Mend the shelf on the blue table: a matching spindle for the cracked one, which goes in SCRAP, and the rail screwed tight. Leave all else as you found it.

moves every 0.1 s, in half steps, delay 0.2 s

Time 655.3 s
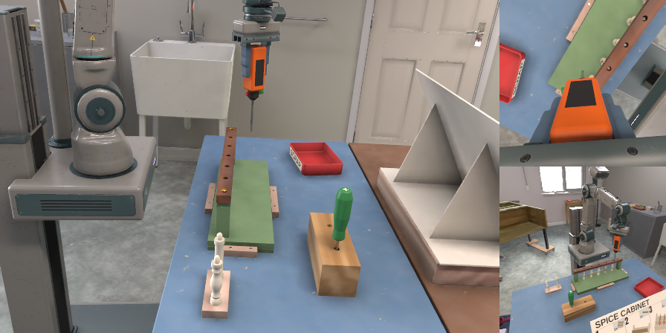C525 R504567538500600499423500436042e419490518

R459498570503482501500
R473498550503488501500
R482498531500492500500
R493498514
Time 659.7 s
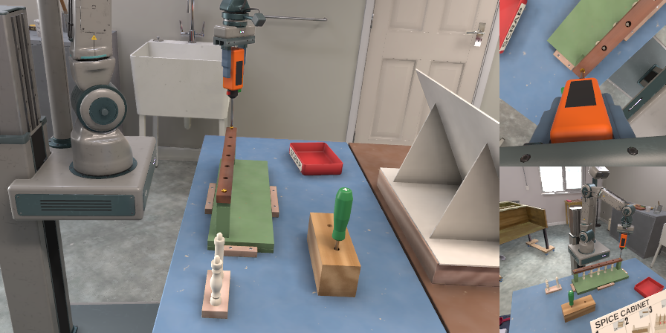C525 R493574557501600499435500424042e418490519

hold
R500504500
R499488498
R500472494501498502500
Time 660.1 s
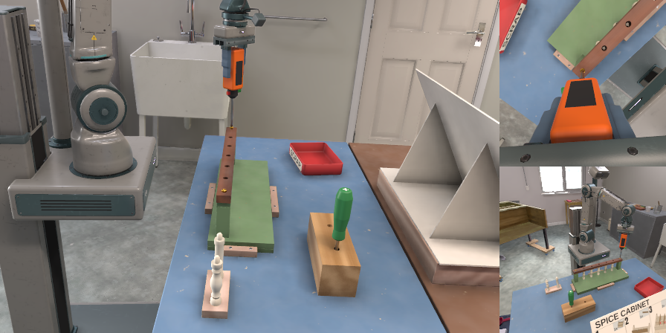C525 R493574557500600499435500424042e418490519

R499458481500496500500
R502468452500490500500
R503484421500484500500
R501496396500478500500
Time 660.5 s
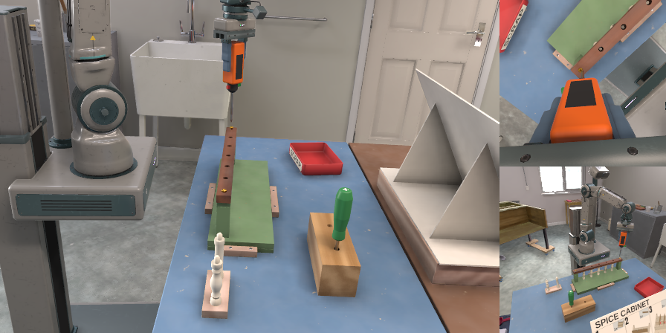C525 R493568552500600499437500422042e415490517

R500498383500476500500
R501498381500474500500
R501498381500474500500
R501498381497474499500
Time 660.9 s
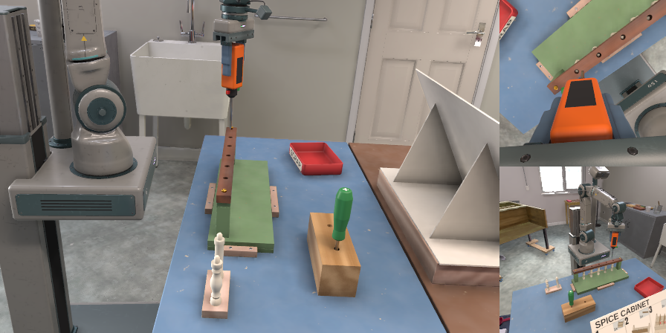C525 R493567530500600500451500413042e409491513

R501498379497476499500
R503498378498474501500
R503498380500474500500
R501498381498474501500
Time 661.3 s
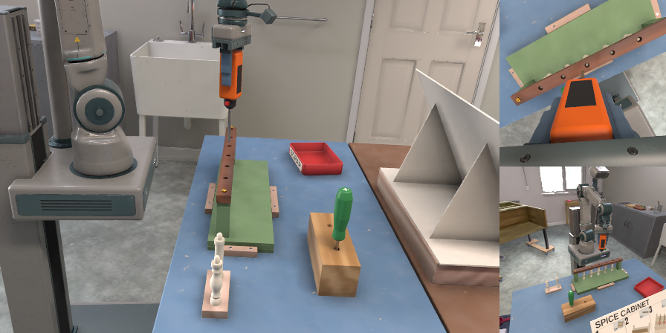C525 R493567505500600500468500405042e407491512

R501498381497474499500
R502498383497474499500
R503500384498476501500
R503500400498480501500
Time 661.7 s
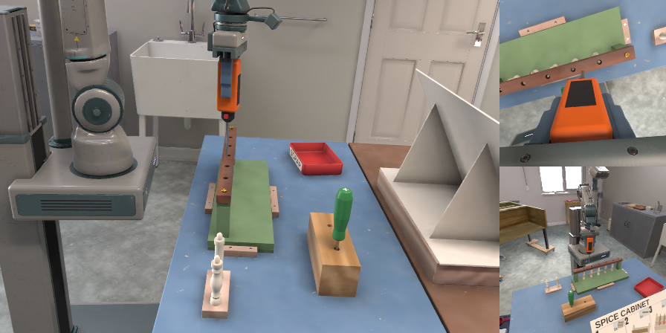C525 R493567481500600500486500401042e413490512

R501498418500482500500
R500498442499486498500
R499498461497492499500
R501498482498496501500
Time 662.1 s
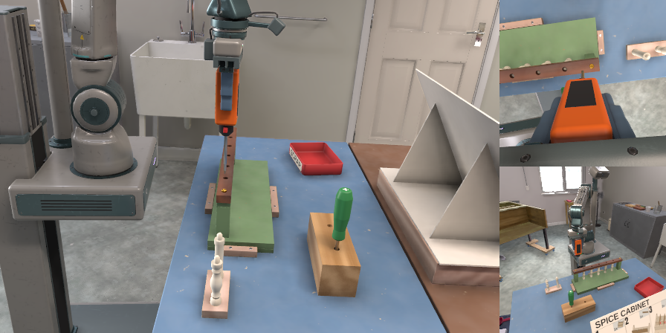C525 R493567463500600500499500400042e422491512

hold
hold
hold
R501510502
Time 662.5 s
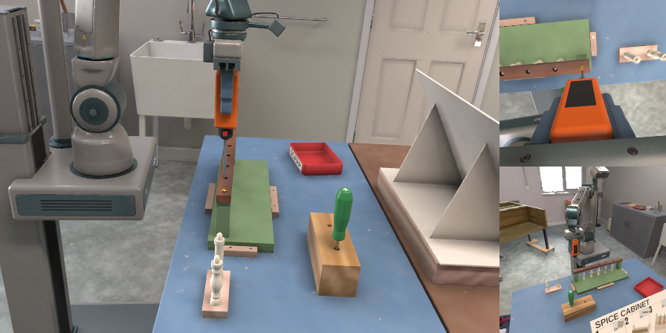C525 R493567461500600500500500400042e424491512

R501522504
R501528502
R501524502
R498518501
R500514500
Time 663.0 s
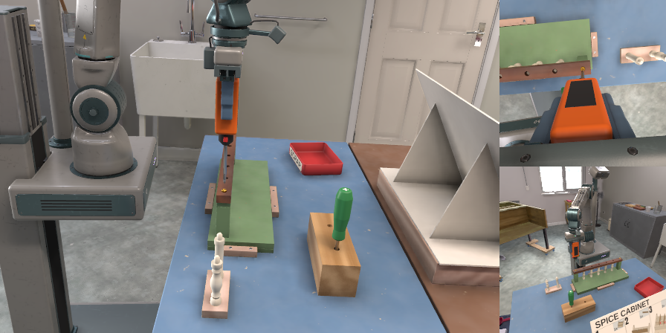C525 R494572461500600500500500400042e425491512

R500512500
R500510500
hold
R501510502
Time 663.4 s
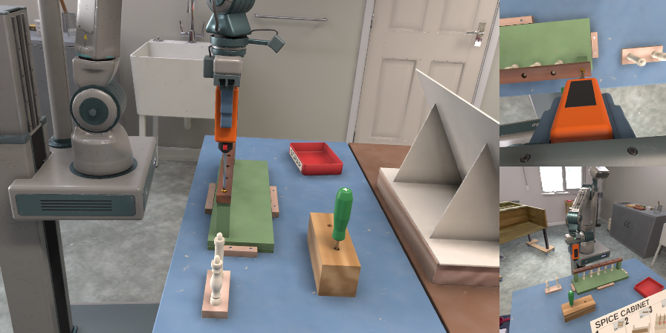C525 R494574461500600499500499400042e426491512

hold
hold
hold
R500508500
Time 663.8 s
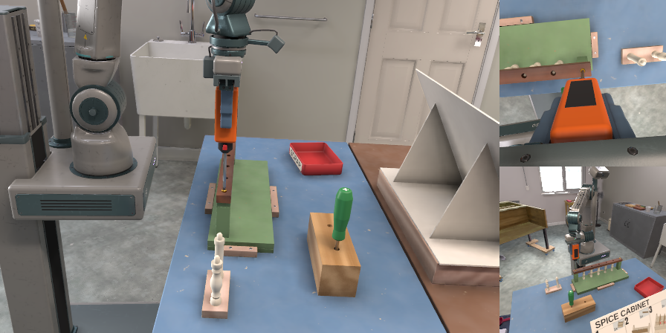C525 R494575461500600499500499400042e426491512

hold
hold
R501512502
R501514502
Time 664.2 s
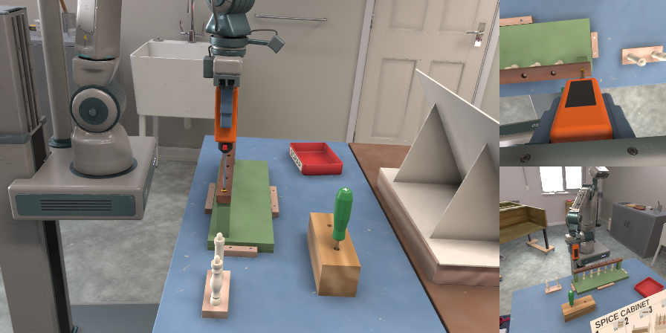C525 R494574461500600499500499400042e426491512

R501516502
R500518500
hold
hold
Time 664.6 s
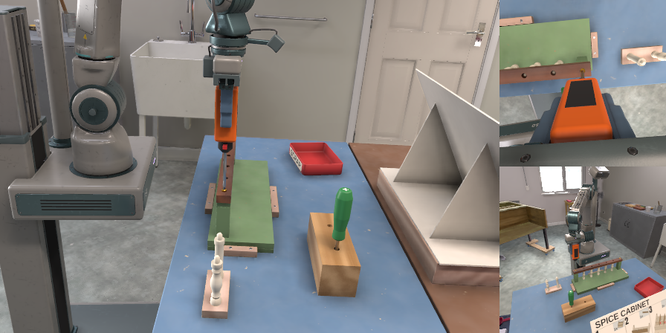C525 R493574461500600499500499400042e426491512

hold
R501518502
hold
hold
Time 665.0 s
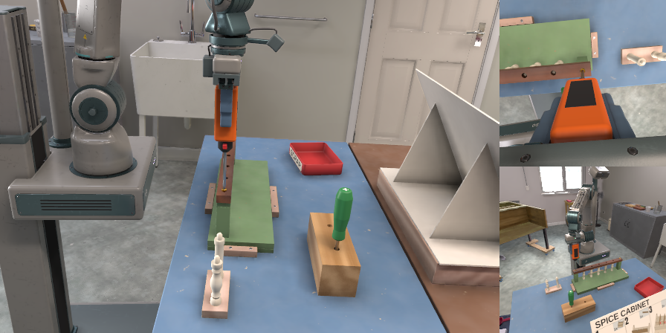C525 R493574461501600499500499400042e426491512

hold
hold
R500518500
hold
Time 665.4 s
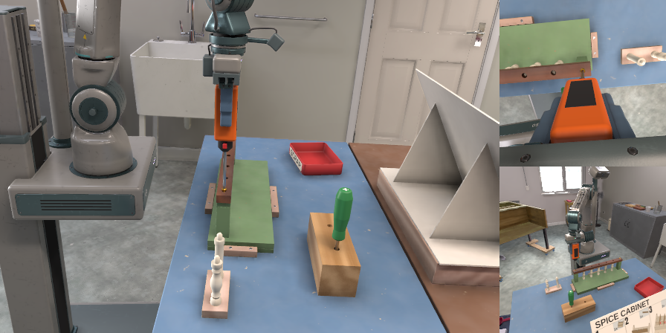C525 R493574461500600499500499400042e426491512

hold
hold
R501518502
hold
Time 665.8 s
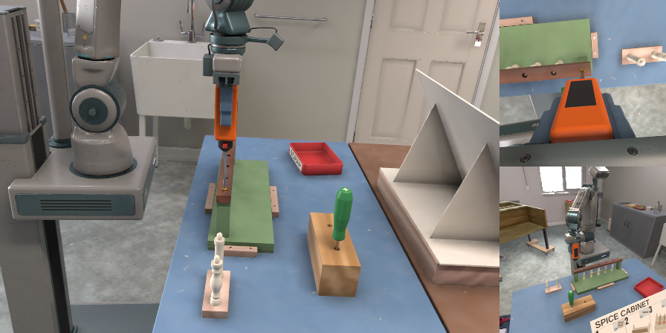C525 R493574461501600499500499400042e426491512

hold
hold
R500518500
hold
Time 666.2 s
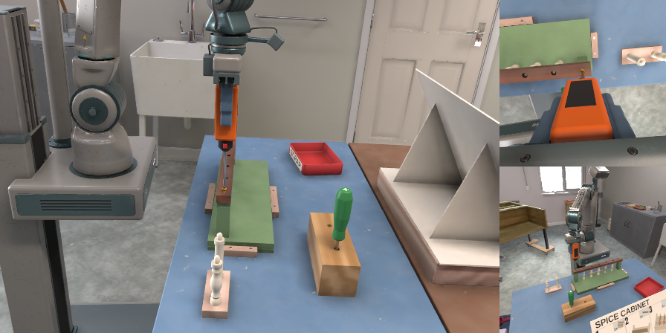C525 R493574462501600499500499400042e426491512

hold
R500504500
R501490497
R505482481
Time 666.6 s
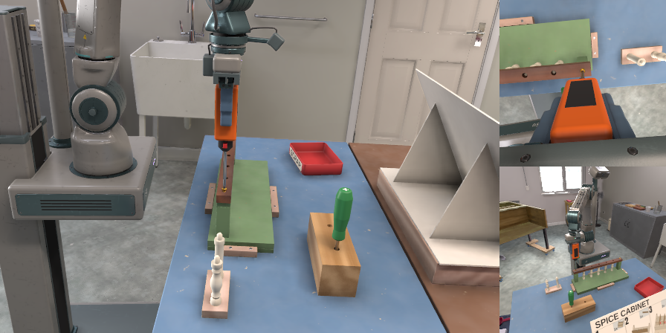C525 R493574461501600499500499400042e426491512

R508482462
R512510439501500502500
R513542430500500506500
R508578449500500511500
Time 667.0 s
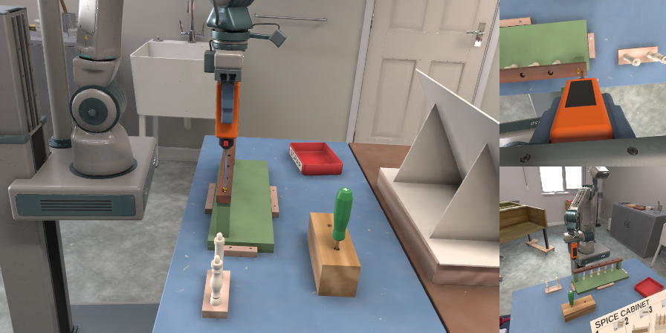C525 R495571456500600500500500400042e432492512

R501602476499500513500
R495606493499500513500
R497596497498500512500
R497572503499500509500
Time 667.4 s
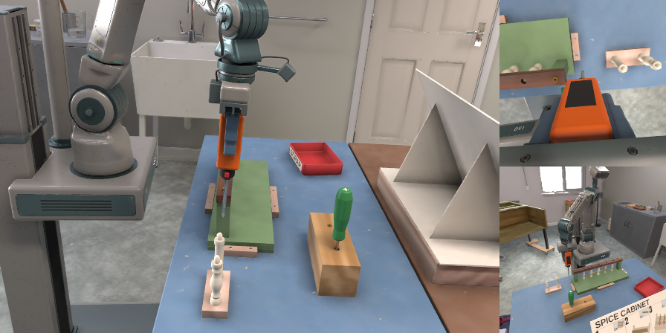C525 R496588448492600500500500400042e449497509

R497548510
R498522516499500503500
R499506520
R501498519
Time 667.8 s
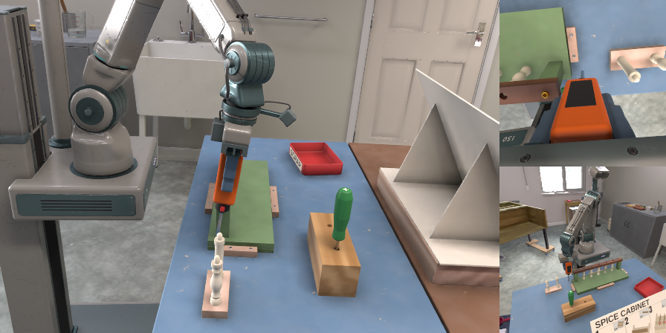C525 R495602448487599500500500400042e456500508

R500498517
R499498513
hold
hold
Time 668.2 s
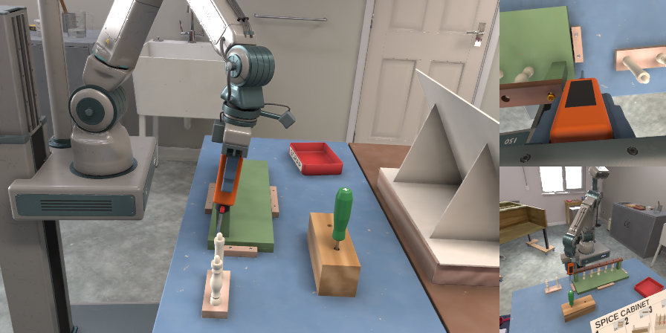C525 R495603452486599499500499400042e454499510

hold
R500486489500504500500
R501472480500508500500
R500450483499518498500
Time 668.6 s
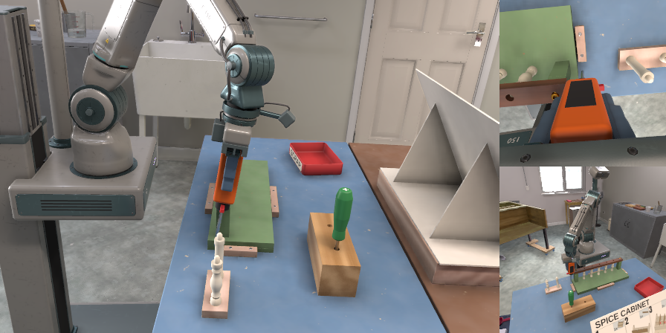C525 R495602452486599500500500400042e454499510

R499432492499528496500
R500418500497536497500
R500414500497538499500
R502412499497540499500e475490512
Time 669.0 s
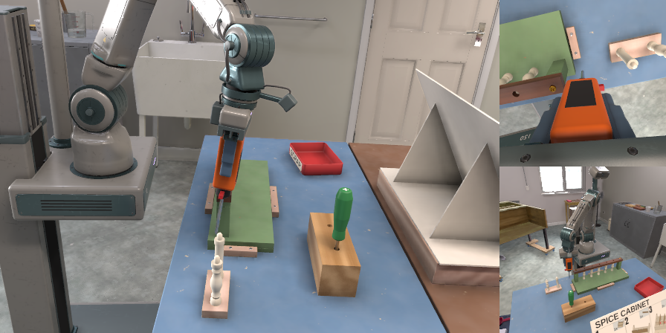C525 R495589449488599501482499402042e449497510

R502412499499540496500
R514422503499540496500
R527440502497540497500
R552468507497540497500
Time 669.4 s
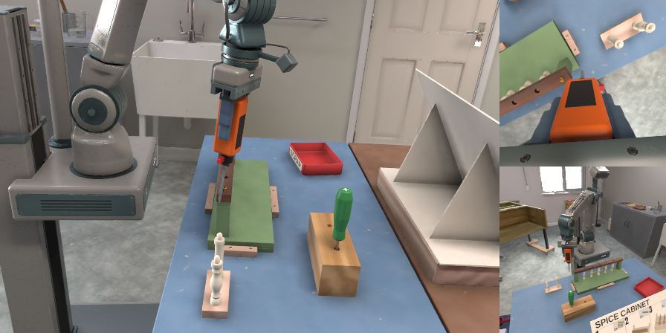C525 R496572449490600502454498411042e445495512

R573490509497540497500
R584504511499540498500
R588508510499540496500
R587508512497540497500
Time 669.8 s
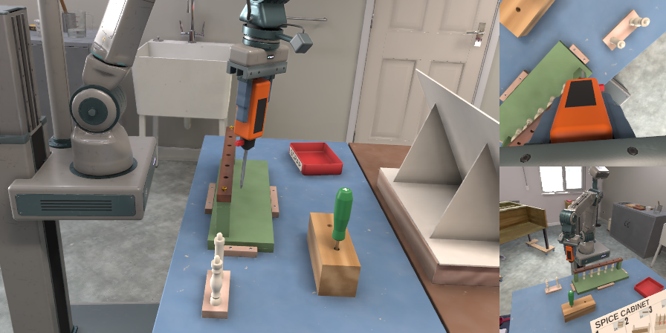C525 R510568451493600503431497428042e454499513

R587508512497540497500
R587508512499540496500
R586508510499540496500
R586506510496540495500e564548502
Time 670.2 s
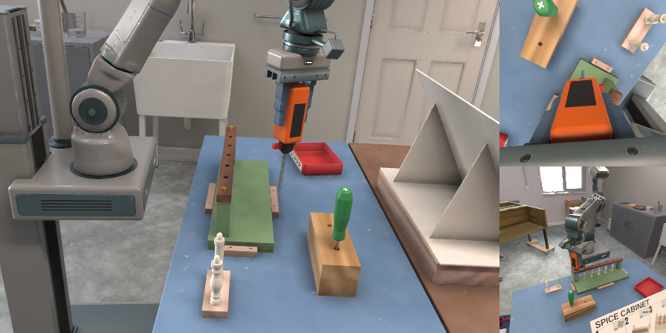C525 R528570453495600503413497451042e468507513

R584510511496540495500e561550501
R571520510497538497500e551544499
R553532504499538496500
R531542502499534496500
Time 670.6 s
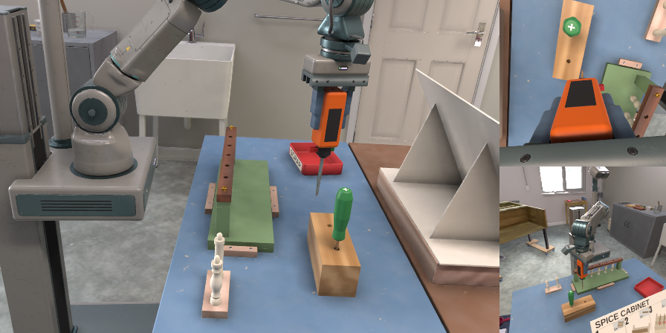C525 R544573455498600501403498477042e480516513

R513544501499528496500
R503536501497518499500
R500524500499512498500
R500510500500506500500
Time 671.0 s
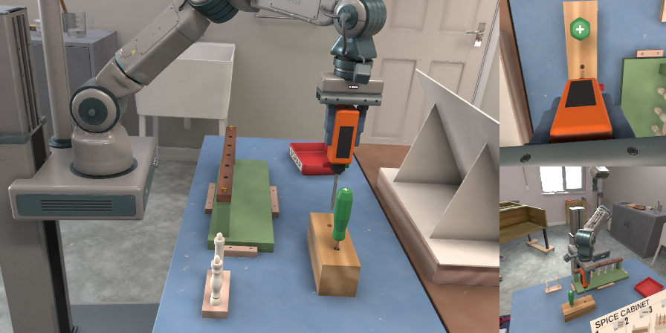C525 R549582455500600500400500497042e484520514

R497500499
hold
hold
hold
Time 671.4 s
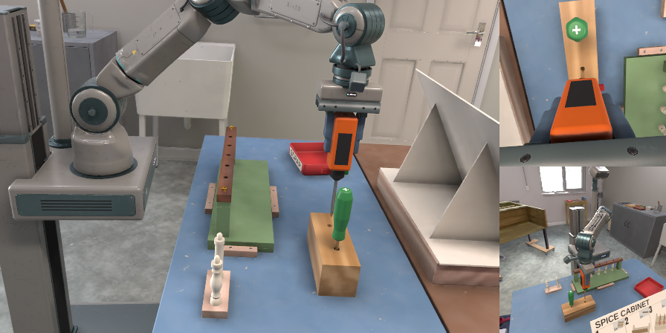C525 R549584455500600500400500500042e484520515

hold
R501512502
R501526504
R501532504
R501530502
R498536501
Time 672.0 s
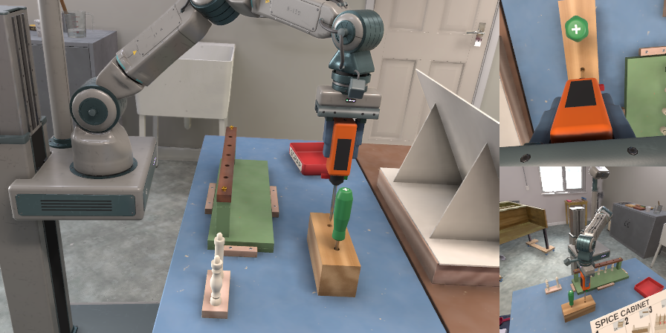C525 R549588456500600500400500500042e485521515

R499546503
R501554502
R500558500
R500548500
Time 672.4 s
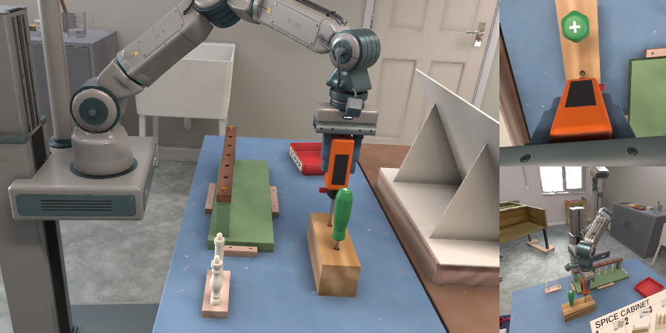C525 R549597456500600500400500499042e487523516

R500532500500500500524e511512506
R498516501
hold
hold
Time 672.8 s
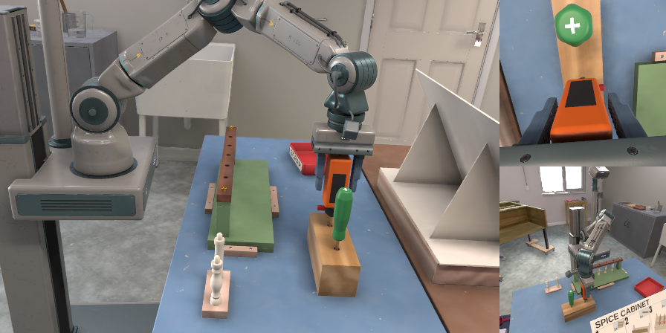C525 R549605456500600500400500499066e489525517

hold
hold
R500484500
R500464500
R500436500
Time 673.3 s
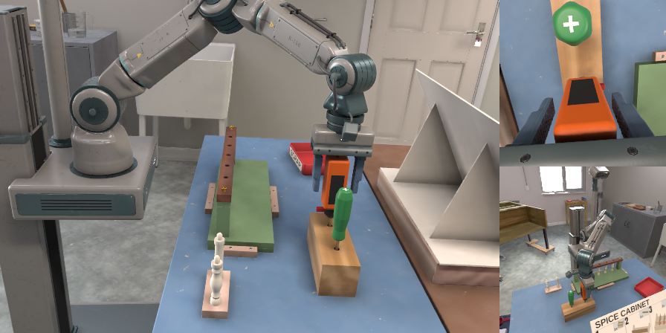C525 R549604456500600500400500500066e488525517

R498416501
R493402505
R481406516
R458438541
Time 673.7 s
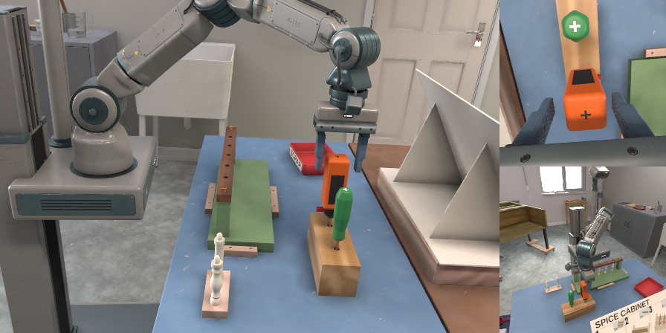C525 R549588456500600500400500500066e484520516

R435476563e434444557
R421504577e422444564
R419518576500500500490e417446555
R420526573
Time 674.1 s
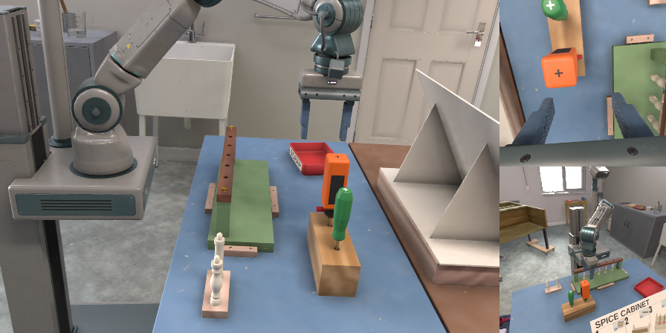C525 R537581468500600500400500500066e472510525

R422530573
R423534572
R423534572
R423534572
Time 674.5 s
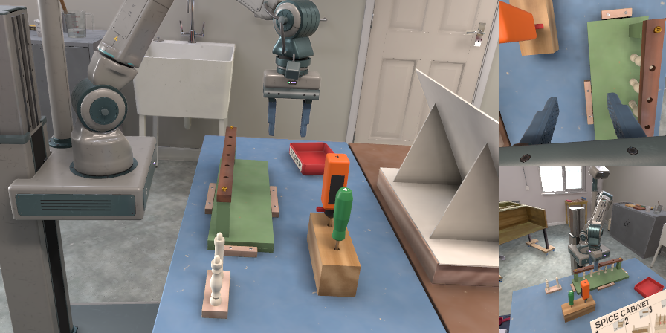C525 R521587483500600500400500499056e454500532

R423534572
R425534571
R428532568
R438526560
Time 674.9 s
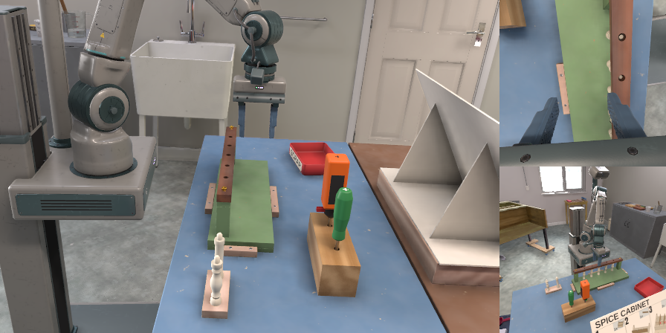C525 R505594498500600500400500499056e435493528

R450520548
R466514533
R477510522
R489504511502502499500
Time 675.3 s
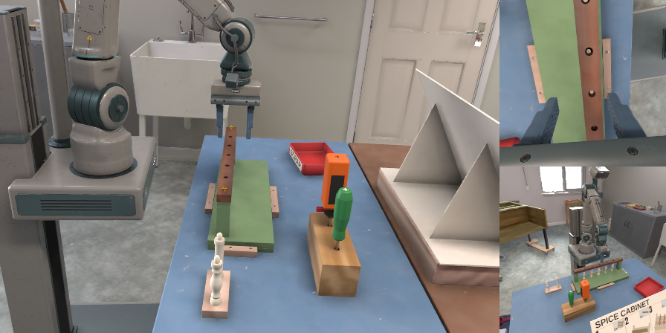C525 R495599508500600500400500499056e422491513

hold
hold
hold
R499512503
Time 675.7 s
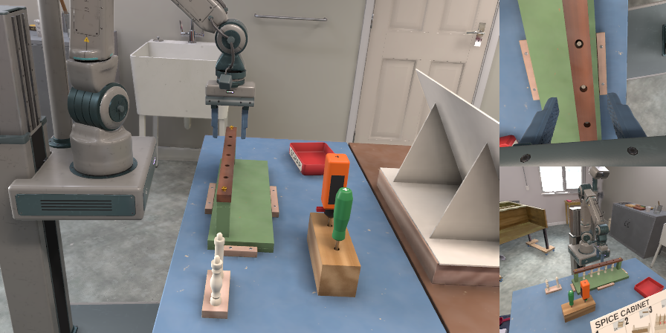C525 R493600509501600500400501500056e421491510

R499526503
R500540504499498503500
R499548503e548510602
R501550502e549514588
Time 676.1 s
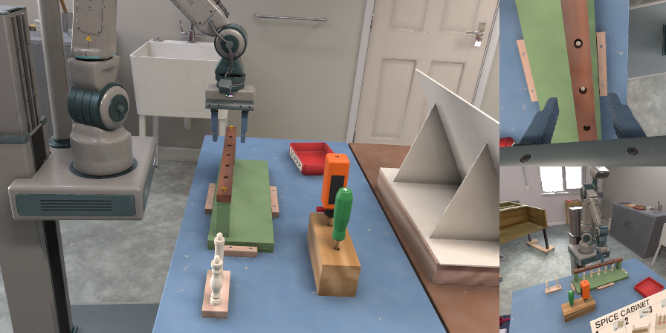C525 R493604510500600500400500500056e425491519

R502546499499500498500e544514560
R499536498e534510536
R499524498
R499512498
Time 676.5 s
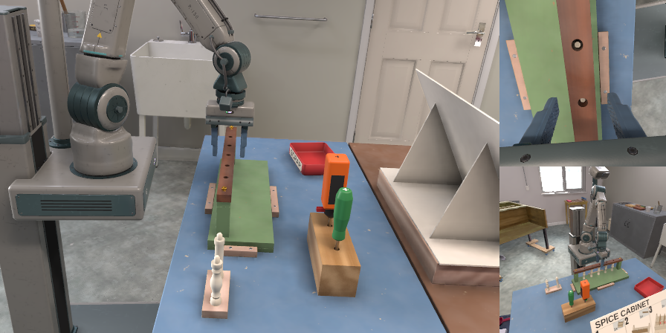C525 R493614510500600500400500499056e434494533

hold
hold
R500500500500500500460
R500500500500500500460
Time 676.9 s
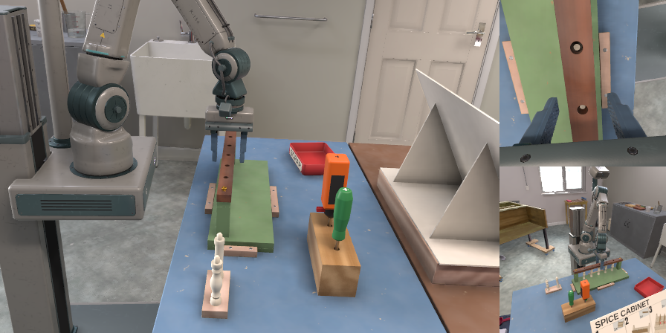C525 R493615510500600500400500499056e436494534

R500500500500500500460
hold
hold
hold
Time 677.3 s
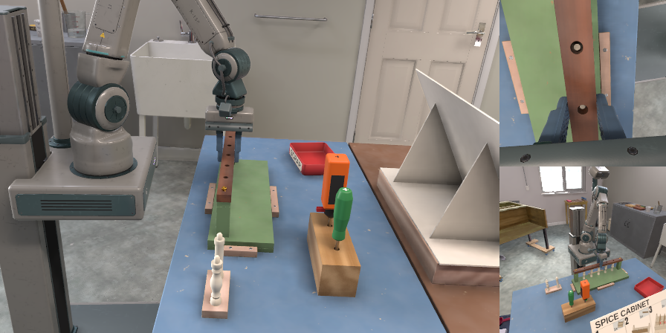C525 R493615510500600500400500499029e436494534

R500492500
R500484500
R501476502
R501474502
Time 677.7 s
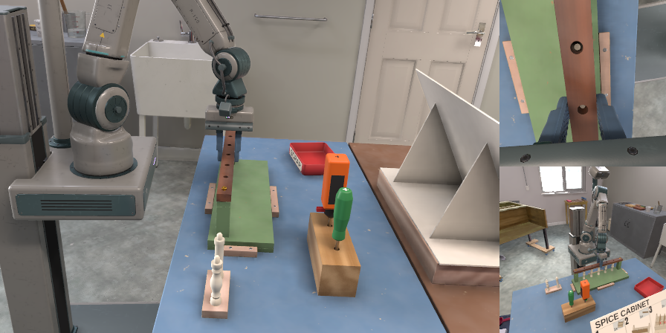C525 R493614510500600500400500499029e435494533

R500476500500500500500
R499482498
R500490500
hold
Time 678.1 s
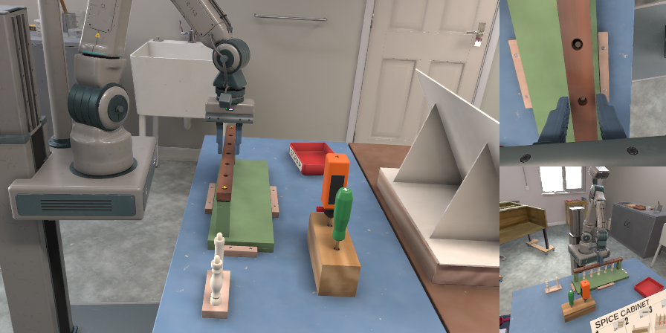C525 R493609510500600500400500499030e430492528

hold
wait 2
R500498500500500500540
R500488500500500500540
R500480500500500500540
